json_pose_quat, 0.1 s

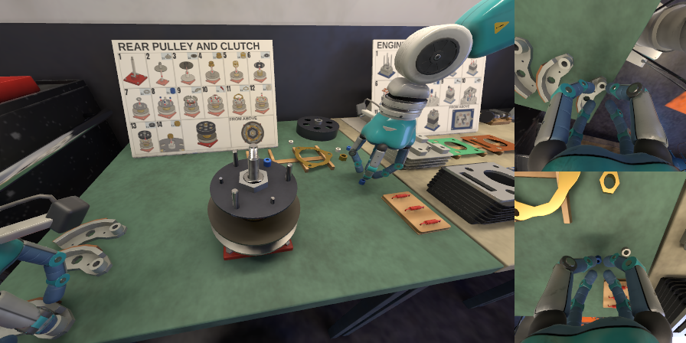R 420 -308 37, 0 0 -100, -70 -72 0, 18, tips 0 -16 123, 15 0 123, 0 16 123, -16 0 123. L 246 212 45, -2 0 -100, -37 -93 1, 26, tips 0 19 123, 20 0 123, 0 -20 123, -19 0 123. Base. Head -9 38. Camera 162 -14 271, 78 -13 -62, -16 -99 0
{"right": {"position": [0.420, -0.308, 0.037], "rotation": [0.000, 0.927, -0.375, 0.001], "gripper": 0.018, "thumb": [0.000, -0.016, 0.123], "index": [0.015, 0.000, 0.123], "middle": [0.000, 0.016, 0.123], "ring": [-0.016, 0.000, 0.123]}, "left": {"position": [0.246, 0.212, 0.045], "rotation": [0.003, 0.982, -0.187, -0.009], "gripper": 0.026, "thumb": [0.000, 0.019, 0.123], "index": [0.020, 0.000, 0.123], "middle": [0.000, -0.020, 0.123], "ring": [-0.019, 0.000, 0.123]}, "base": [0.000, 0.000, 0.000], "head": [-0.163, 0.664]}

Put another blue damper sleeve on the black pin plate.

{"right": {"position": [0.419, -0.307, 0.032], "gripper": 0.020, "thumb": [0.000, -0.018, 0.123], "index": [0.017, 0.000, 0.123], "middle": [0.000, 0.018, 0.123], "ring": [-0.018, 0.000, 0.123]}, "left": {"thumb": [0.000, 0.020, 0.123], "ring": [-0.020, 0.000, 0.123]}}
